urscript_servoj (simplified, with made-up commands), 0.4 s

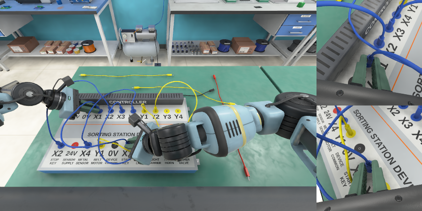R joints 93 20 -98 125 -144 55 45, 351 97 916, 27 65 -71, 94 -34 4, 11. L joints 99 69 -95 106 -71 39 -49, 503 260 917, 30 -62 -73, -93 -36 -8, 11. Torso joints 449. Base. Head 0 51. Camera 162 -1 1358, 63 0 -78, 0 -100 0
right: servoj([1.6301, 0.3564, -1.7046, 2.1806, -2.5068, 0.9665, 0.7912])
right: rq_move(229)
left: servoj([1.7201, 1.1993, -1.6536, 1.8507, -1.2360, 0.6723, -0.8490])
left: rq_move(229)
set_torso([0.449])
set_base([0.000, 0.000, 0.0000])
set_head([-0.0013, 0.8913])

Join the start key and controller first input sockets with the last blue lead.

right: servoj([1.6264, 0.3574, -1.7070, 2.1798, -2.5081, 0.9712, 0.7860])
right: rq_move(254)
left: servoj([1.7181, 1.1952, -1.6538, 1.8466, -1.2441, 0.6788, -0.8504])
left: rq_move(255)
set_base([0.000, 0.000, 0.0001])
